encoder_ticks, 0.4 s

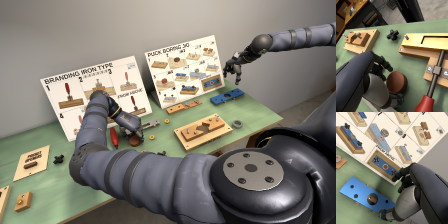R joints 94 61 -99 116 55 -66 67, 546 -251 1006, -1 0 -100, 100 -5 -1, 47, tips 15 4 124, 15 88 126, 6 44 74, -10 40 66, -22 39 60. L joints 67 40 -69 58 105 -103 -117, 535 299 905, 0 0 -100, 70 71 0, 37, tips 15 -11 124, 15 -83 126, 7 -43 74, -10 -40 66, -21 -40 60. Torso joints 727. Base. Camera 45 340 1454, 68 -30 -67, -48 -88 -9
3116,2736,917,3365,2679,1293,2813,47,15,4,124,15,88,126,6,44,74,-10,40,66,-22,39,60,2813,2506,1258,2706,3243,872,719,37,15,-11,124,15,-83,126,7,-43,74,-10,-40,66,-21,-40,60,727,0,0,2048

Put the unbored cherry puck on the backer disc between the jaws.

3116,2736,917,3365,2680,1292,2813,47,15,4,124,15,88,126,6,44,74,-10,40,66,-21,39,59,2807,2503,1258,2698,3239,876,710,15,15,-18,124,15,-74,126,7,-44,73,-10,-40,66,-21,-40,59,727,0,0,2048
